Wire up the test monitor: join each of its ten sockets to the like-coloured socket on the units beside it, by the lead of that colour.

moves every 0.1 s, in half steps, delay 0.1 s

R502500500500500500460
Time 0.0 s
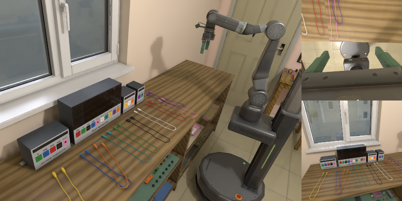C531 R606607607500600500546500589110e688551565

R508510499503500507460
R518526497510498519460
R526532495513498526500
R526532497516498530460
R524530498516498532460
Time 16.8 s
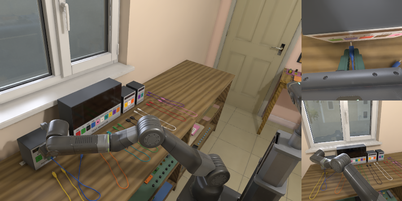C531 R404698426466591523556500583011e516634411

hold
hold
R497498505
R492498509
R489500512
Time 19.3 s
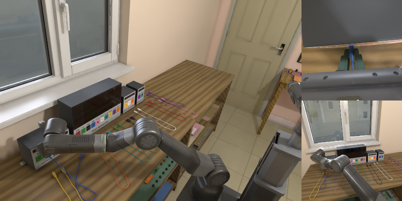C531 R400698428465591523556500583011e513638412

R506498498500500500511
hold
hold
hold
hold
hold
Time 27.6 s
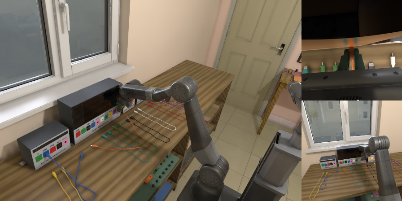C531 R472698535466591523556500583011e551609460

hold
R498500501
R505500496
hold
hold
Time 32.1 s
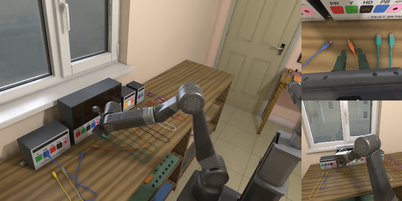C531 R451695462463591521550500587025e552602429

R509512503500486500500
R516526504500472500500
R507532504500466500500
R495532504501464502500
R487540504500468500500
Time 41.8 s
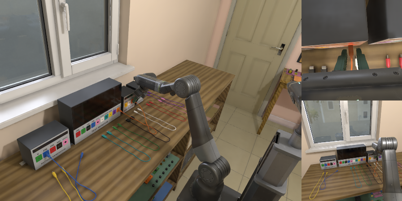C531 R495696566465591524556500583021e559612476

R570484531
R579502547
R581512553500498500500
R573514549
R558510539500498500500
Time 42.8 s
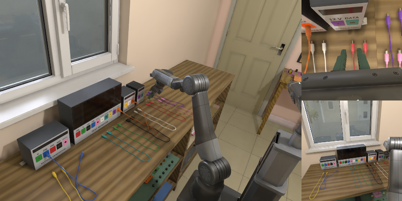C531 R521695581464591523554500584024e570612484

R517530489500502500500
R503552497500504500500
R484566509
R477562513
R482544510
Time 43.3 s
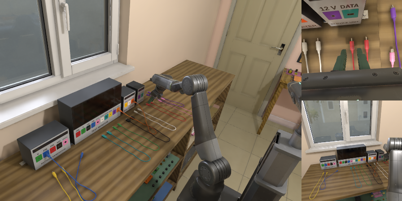C531 R522706581465591523556500583024e569615487

R490522503
R496506501
hold
R501498498500502500476
hold
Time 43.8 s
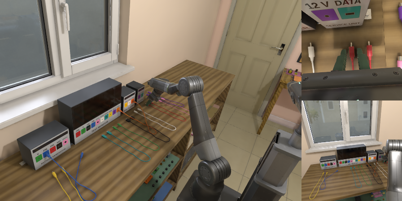C531 R519712583465591523556500583024e566618490

hold
hold
hold
hold
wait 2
R510468491
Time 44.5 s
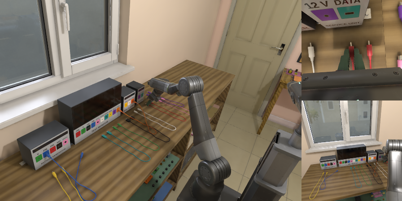C531 R519712583465591523556500583011e566618490

R521438481
R529416472
R529414464
R513426446
R493446427
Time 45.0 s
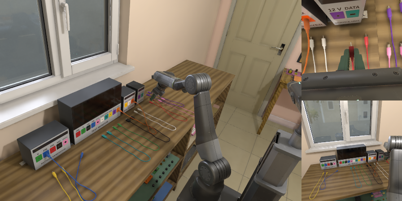C531 R524697578465591524556500583011e572610481

R474472412
R461490403
R456496401
R456496401
R456496401
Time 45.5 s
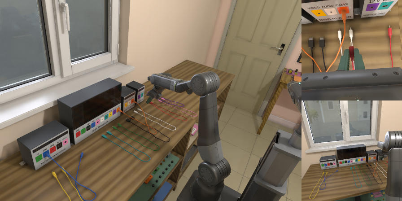C531 R516690552465591524556500583011e574600463

R454498403
R452498404500498500500
R449500405
R445500408
R442500411
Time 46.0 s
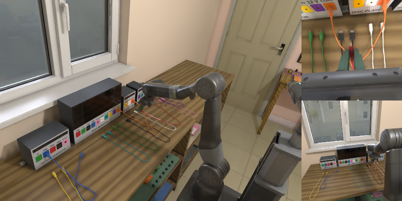C531 R502690526465591524556500583011e575596449

R440502411
R437504414
R434504418
R430504419
R428506421
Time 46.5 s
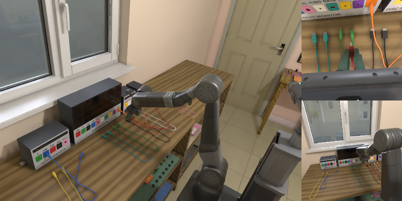C531 R487690505465591524556500583011e572595441

R425506424
R423506429
R421508430
R421510432
R419508432
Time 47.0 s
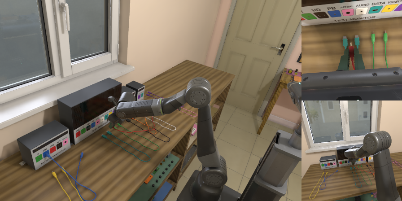C531 R463693483465591524556500583011e561598436

R419508432
R420508434
R418510441
R415512452
R424514477
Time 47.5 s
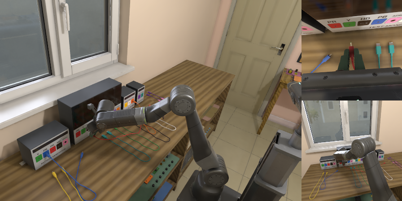C531 R443696467465591524556500583011e545606431

R441512499
R468506505
R491500505
hold
hold
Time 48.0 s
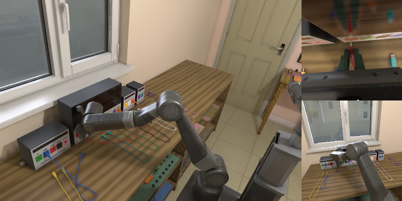C531 R430698465465591524556500583011e534613430

hold
hold
R504498501
R507498502
hold
R502496501
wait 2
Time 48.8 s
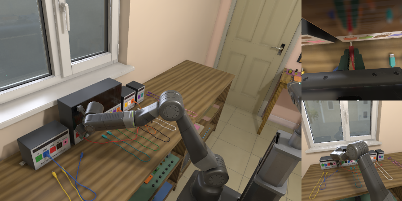C531 R430698465465591524556500583011e535613430

R499498502
R493498506
R490498509
R488498510
hold
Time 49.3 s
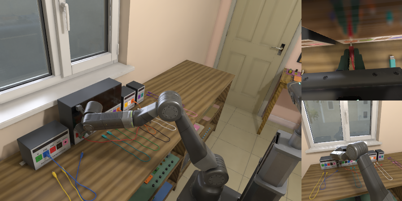C531 R428698466465591524556500583011e533614431

hold
R499498502
hold
R497498503
R493498506
R488498510
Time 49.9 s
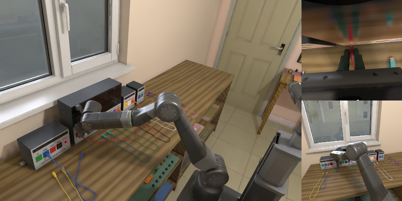C531 R428698467466591523556500583011e532615431

R488498510
hold
hold
hold
R501498502
R504498499
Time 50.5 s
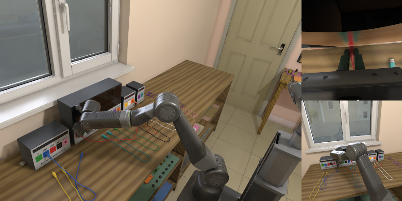C531 R427698467466591523556500583011e531616431

R506498498
hold
hold
R504498499500502500511
hold
R504498499499500498500
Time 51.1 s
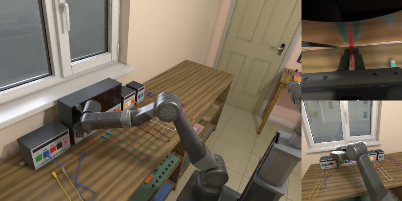C531 R427698467465590524556500583011e532615431

hold
hold
hold
R511484501
R528462502
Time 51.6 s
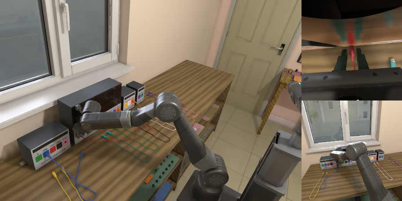C531 R427698467465591524556500583022e532616431

R546452515501506502500
R562464540500514500503
R570482560500520500500
R574492572500524500500
R575498576500528500500
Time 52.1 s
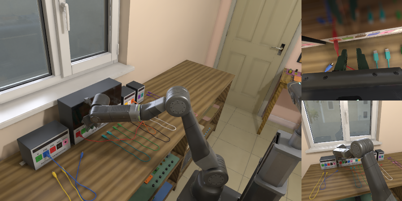C531 R439690475467591527563500577022e542608433

R575500576500530500500
R575500576500532500500
R575498576500534500500
R575500576500534500500
R575500576500534500500
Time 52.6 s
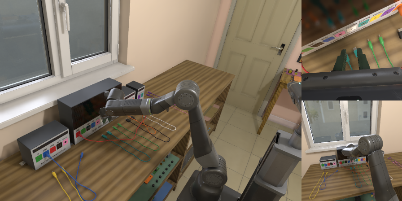C531 R459690495476591535583500556025e551603439

R575500576501534498500
R572500574501536498500
R572500574500536500500
R573500576500536500500
R575500576500534500500
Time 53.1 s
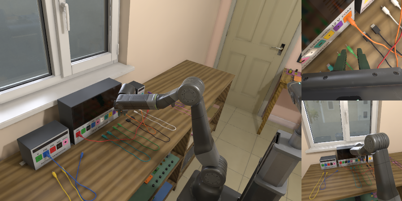C531 R479691516489591540596500527025e556602445

R574500574502534499500
R574498574502532499500
R572500574500530500500
R575500576500530500500
R575500576502528499500
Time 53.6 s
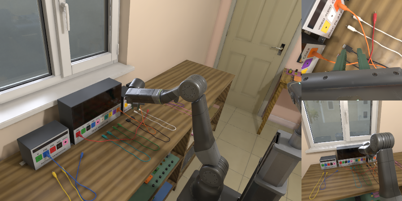C531 R499691537501591542600500496025e559602454

R569500569502522499500
R560500561500518500500
R544500543500512500500
R520500519
hold
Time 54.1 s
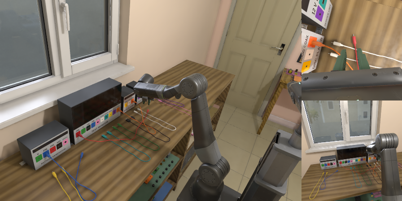C531 R516692554510591540597500476025e562604463

hold
hold
R501498498
hold
R499498496
hold
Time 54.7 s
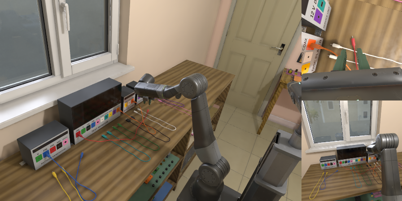C531 R516692555510591541597500476025e562604463

hold
hold
R511526503500496500500
R517556509500492500500
R516572520500490500500
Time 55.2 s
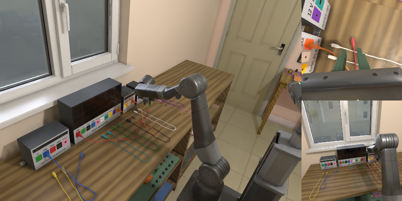C531 R517696555509591541598500478025e562605463

R510572528500492500500
R508562527500494500500
R506546519
R503522510
R501506502
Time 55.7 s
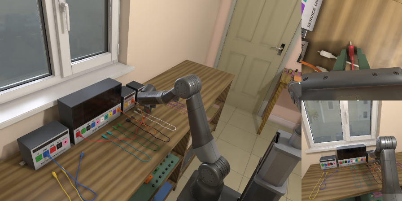C531 R519712562507591541599500484025e558610471

hold
R501498498500500500476
hold
hold
hold
hold
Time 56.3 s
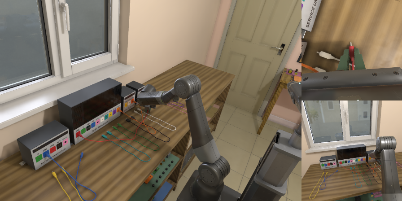C531 R519712562507591541599500484012e558611472

hold
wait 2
R497468484
R495436470
R493414454502494499500
R490414445500488500500
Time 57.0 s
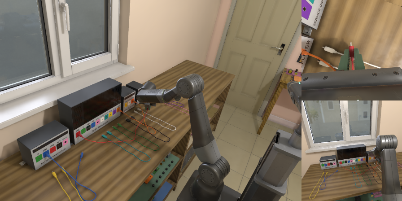C531 R518704558507591542599500484010e560608468

R478428427500484500500
R468450414500484500500
R461474403500484500500
R456490401498482501500
R455498399498480501500
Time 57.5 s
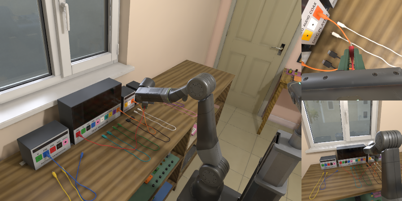C531 R512690538501590543600500497010e567599452

R455498399500478500500
R455498399500478500500
R455498399498478501500
R452498402498478501500
R448498403498476501500
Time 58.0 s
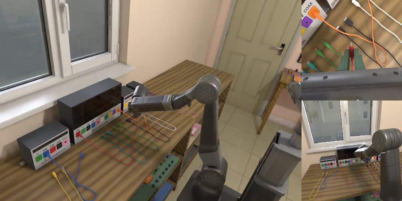C531 R498689508492591542598499519010e570595440

R445498406498476501500
R442498409498476501500
R436498411500476500500
R433500414500476500500
R429500417499476502500
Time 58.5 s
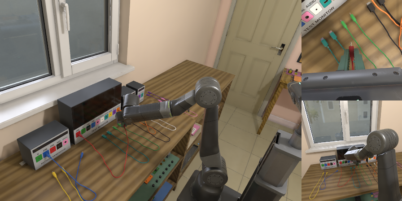C531 R481689483484591539591499541010e569595432

R426498420499476502500
R423500423498476501500
R419500426500476500500
R417500431500476500500
R415500433498478501500
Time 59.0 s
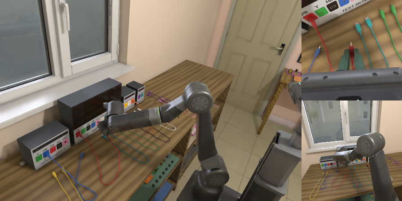C531 R460689462475591534580499560010e558599427

R414500436498478501500
R412500436501478502500
R412500436501480502500
R413500438498482501500
R411498439498482501500
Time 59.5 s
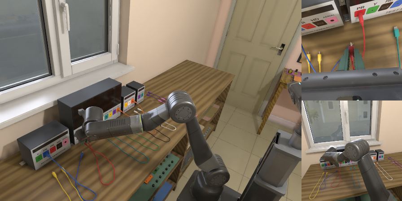C531 R435690444469591528567499575010e543608421

R411500441501484502500
R416508450501486502500
R425520466499488502500
R441534491
R461540510500498500500
